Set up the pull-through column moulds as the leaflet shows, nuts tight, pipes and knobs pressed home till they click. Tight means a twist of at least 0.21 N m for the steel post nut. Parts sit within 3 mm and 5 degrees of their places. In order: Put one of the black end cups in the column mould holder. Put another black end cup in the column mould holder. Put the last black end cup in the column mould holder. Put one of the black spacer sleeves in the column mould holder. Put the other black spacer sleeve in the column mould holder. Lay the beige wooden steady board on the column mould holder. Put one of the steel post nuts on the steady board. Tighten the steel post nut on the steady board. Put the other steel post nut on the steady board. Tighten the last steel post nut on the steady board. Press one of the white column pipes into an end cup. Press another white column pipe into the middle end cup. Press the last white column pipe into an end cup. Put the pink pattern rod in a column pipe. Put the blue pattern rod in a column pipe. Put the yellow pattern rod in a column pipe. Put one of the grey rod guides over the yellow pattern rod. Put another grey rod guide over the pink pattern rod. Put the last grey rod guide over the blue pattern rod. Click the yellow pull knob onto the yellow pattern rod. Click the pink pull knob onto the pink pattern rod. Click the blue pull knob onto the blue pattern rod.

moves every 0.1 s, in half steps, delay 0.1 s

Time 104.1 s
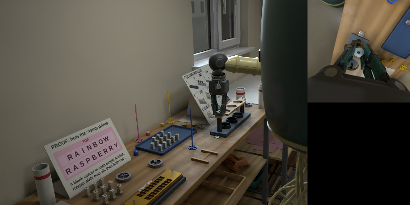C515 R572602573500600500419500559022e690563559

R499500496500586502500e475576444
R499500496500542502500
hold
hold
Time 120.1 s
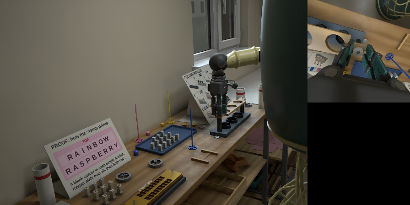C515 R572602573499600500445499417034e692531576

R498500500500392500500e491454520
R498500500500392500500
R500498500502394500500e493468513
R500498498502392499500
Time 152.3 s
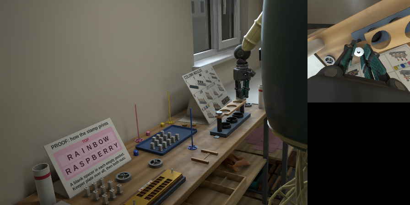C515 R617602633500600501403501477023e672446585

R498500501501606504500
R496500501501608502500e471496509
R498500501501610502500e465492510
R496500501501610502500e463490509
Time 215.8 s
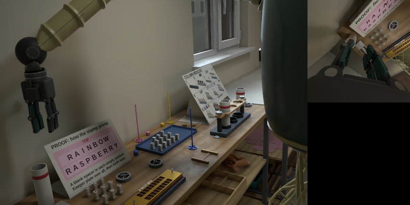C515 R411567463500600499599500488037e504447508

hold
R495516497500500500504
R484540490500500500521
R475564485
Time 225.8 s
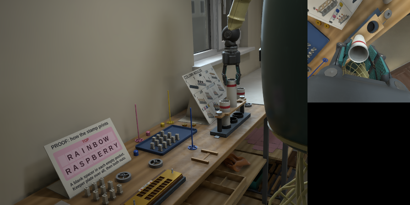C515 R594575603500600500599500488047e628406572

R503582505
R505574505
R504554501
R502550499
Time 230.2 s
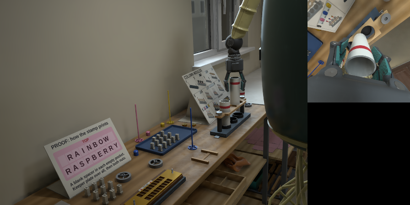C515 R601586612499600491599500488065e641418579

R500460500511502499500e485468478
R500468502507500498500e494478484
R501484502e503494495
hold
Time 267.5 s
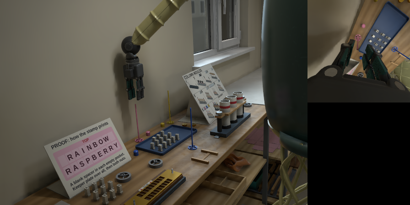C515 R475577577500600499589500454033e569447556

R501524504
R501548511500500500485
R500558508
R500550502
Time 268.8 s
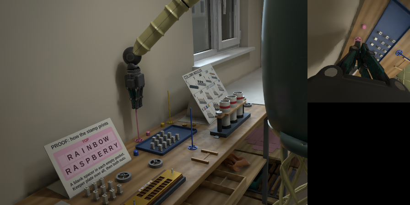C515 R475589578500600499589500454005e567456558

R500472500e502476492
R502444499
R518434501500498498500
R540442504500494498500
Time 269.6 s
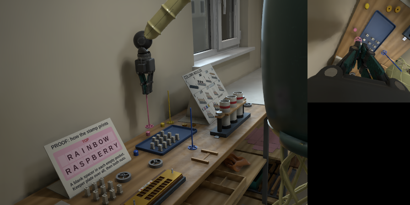C515 R492571580500600500592500462005e581438561

R604462512499484498500e590448521
R604464512499484498500e591452517
R604464512500482498500e596454514
R605462510500482498500e598458512
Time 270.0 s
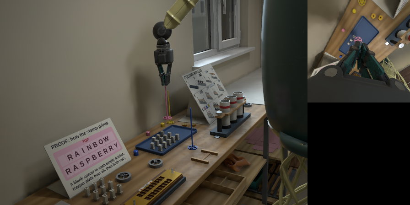C515 R514563583499600500596500473005e600425565

R607460510499484498500e601460509
R606462512499484498500e601464507
R606462512499484498500e606468504
R604462512500484498500e607472500
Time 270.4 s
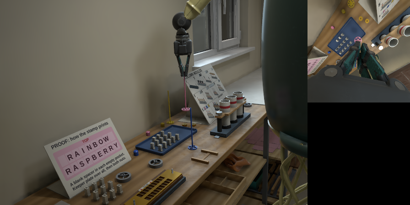C515 R537554585500600500599500486005e622417566

R607462510500484498500e610476497
R605464510499484498500e613482495
R604474512499484498500e611490495
R600484513500484498500e603498493
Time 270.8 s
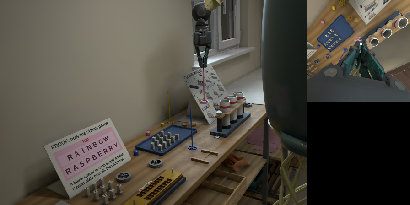C515 R560546587499600500600501498005e647411566

R588496510500486498500e586502493
R572502508499488498500e565504496
R552504507499492498500e546506497
R536504505500494498500
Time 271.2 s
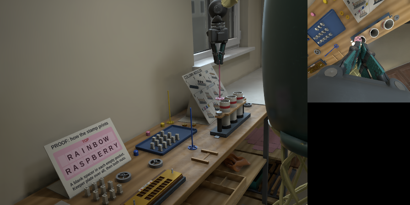C515 R577545589499600499600501508005e666411565

R522502502
R514500501
hold
hold
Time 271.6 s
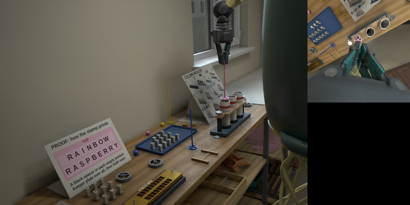C515 R582546590500600500600500510005e671412564

R498500500
hold
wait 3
R497504497500496500500
R495510495500492500500
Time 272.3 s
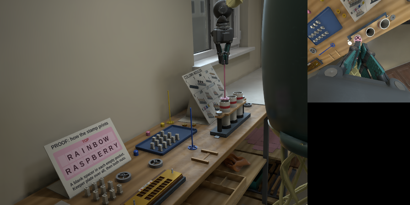C515 R582546590500600500600500509005e671412564

R497510497500494500500
R498506500
R500510500
R500520498
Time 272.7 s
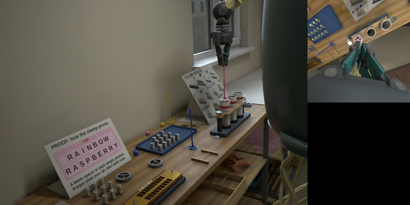C515 R581548590500600499599500513005e671413565

R500536498
R498552500
R498566500e464522522
R498570500e459524523
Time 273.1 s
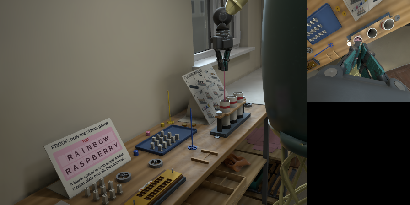C515 R581556589500600499599500513005e667416568

R498572500e461528525
R500572500e463532526
R500572498e461534523
R500568498e462532521
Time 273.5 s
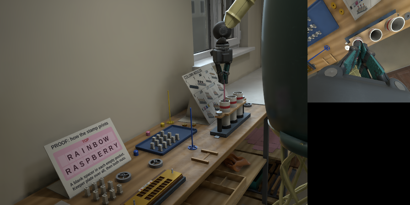C515 R581571590500600499599500513005e658423573

R500554500e469526517
R500538500e478520513
R500520498e488510505
hold
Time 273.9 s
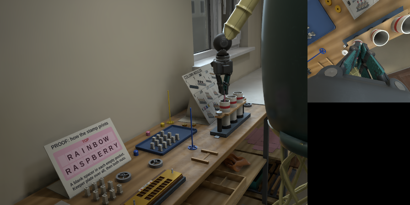C515 R581583590500600499599500513005e652429577

hold
hold
R500506500500500500511
hold
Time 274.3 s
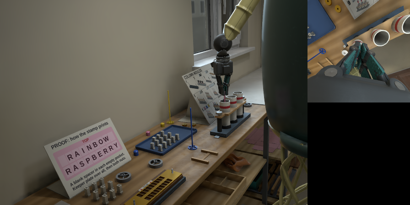C515 R581583590500600500599500513005e652429577

hold
hold
R499494498
R499476498
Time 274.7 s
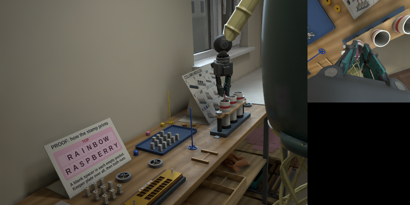C515 R581584590500600500599500513017e651429577

R497456497
R482450483
R464458464500502500504e480470482
R443476446e444472484
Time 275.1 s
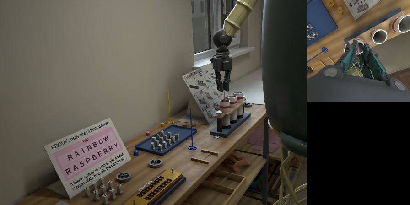C515 R580577588500600500599500513017e654425575

R427490436500502500507e421480486
R423500431498504500500e410486488
R427506430498504500504
R427508430500504500500
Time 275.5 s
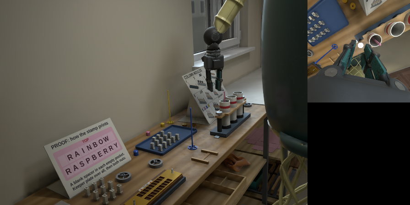C515 R566574576500600500599500511025e639420572

R425508429500504502504e410496479
R425506429500504502500e413496476
R425506429498504500500e414500474
R428506434498504500500e420502474
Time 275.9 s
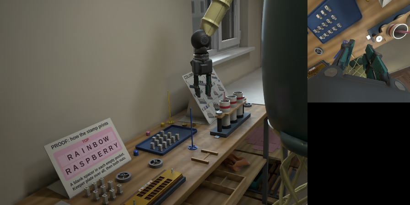C515 R550576560500600500600500508033e618419567

R437506441e430502474
R452504455500502502500
R469502469
R485500486
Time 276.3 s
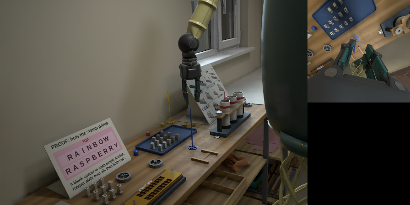C515 R537577548501600499600499505033e602419561

hold
hold
R500500500
hold
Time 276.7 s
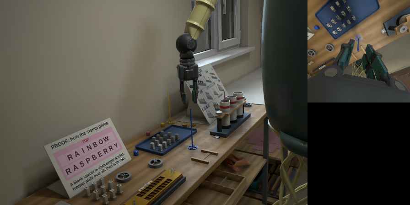C515 R535577546500600499600500505033e601419561

hold
hold
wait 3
R502500500
hold
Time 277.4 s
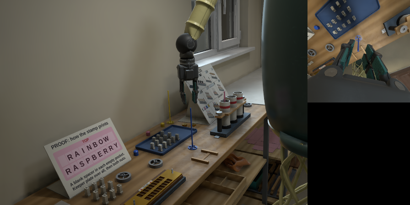C515 R535577546500600499600500505033e601420561

hold
hold
R500522500
R502546500500502500485
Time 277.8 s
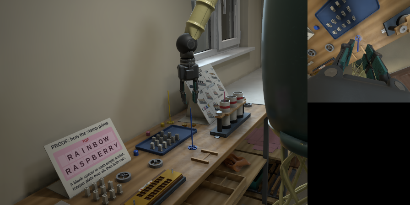C515 R535577546500600499600500505033e601420561

R501556502e461530500
R500548502e464524497
R500526500
R502508499
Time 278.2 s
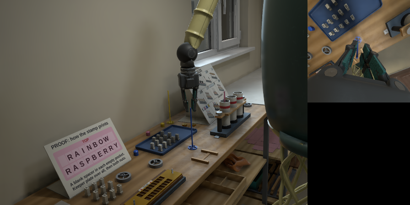C515 R535588547500600499600500504018e594425561

hold
R500498500500500500482
hold
hold
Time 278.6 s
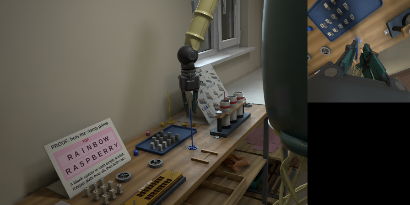C515 R535589547500600499600500504014e593426561

hold
hold
hold
R501480504
R506456516
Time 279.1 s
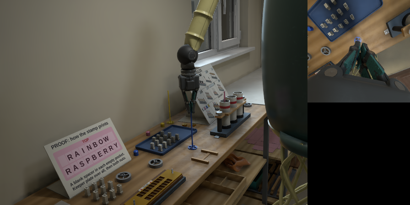C515 R535588547500600499600500504005e593426561

R517442539
R528440561500502500500e587478524
R533438572e595480524
R535436575e598482521
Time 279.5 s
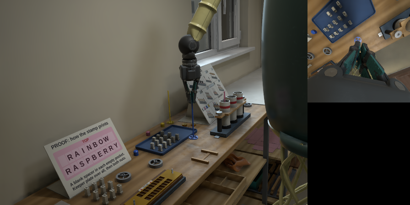C515 R539577555500600499600500504005e607421565

R540434572500502498500e597482516
R542434570e595482509
R547434568e594484505
R549434566500502500500e593486501
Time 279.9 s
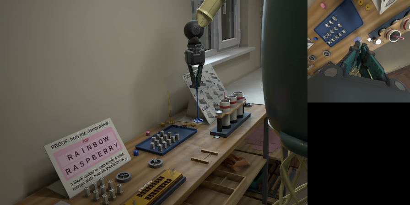C515 R547563571500600499600500503005e629417569

R554434565e591486498
R557438562500502498500e588488495
R563452559e583496496
R571466561e583502496
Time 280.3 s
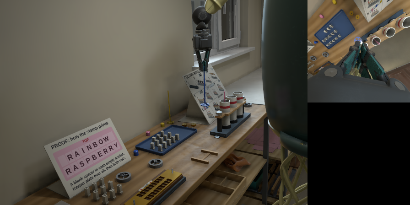C515 R558549585500600499600500502005e650415568

R580484559500502498500e581508498
R585494557e581514498
R586500551e578514495
R582500543500502498500e574514494
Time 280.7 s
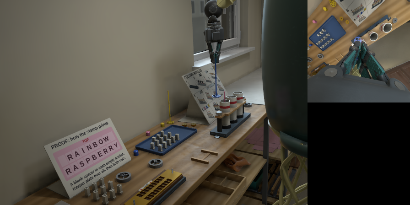C515 R575545598500600499600500501005e668417568

R568502532e560510492
R556504522e547510493
R542504515e534506494
R529504509500502500500e524504496
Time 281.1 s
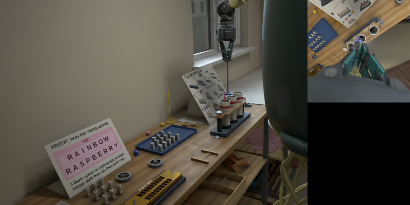C515 R591545605500600499600500500005e682420567

R517502506e513502497
R510500502e509502498
R504498501e504500499
Re500500498
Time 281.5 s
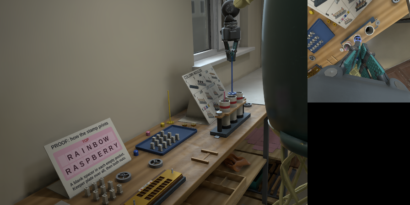C515 R596546607500600498600500499005e686421566

hold
hold
hold
hold
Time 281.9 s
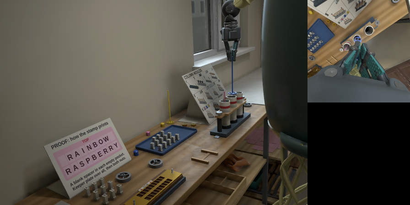C515 R596546607500600498600500499005e686421566

hold
hold
hold
R499500498
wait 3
R494508499
R490518498
R492516498
R496508499
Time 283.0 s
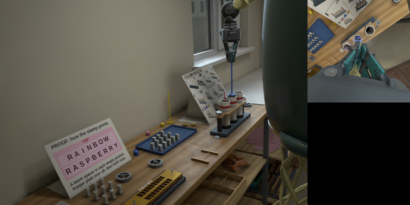C515 R595548607500600498600500499005e685421567

R500508498
R500518498
R498538500
R498554500
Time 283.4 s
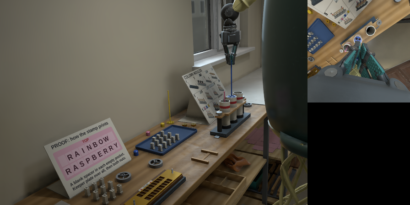C515 R595551607500600498600500499005e684423568

R498566500
R498570500502500500500e469522523
R500572498e465524524
R500570498e469528523
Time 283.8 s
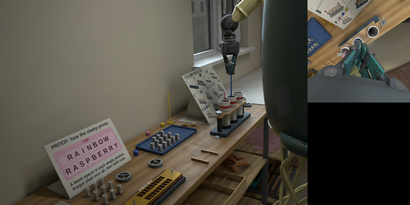C515 R594565607500600498600500499005e678428573

R500570498e471532524
R500568500e474532522
R498554500e475528518
R499538498e483520512
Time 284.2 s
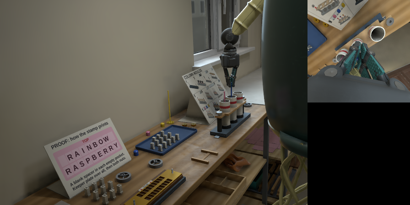C515 R594580607500600499600500499005e672434578

R499518498e490508506
hold
R500504498
hold
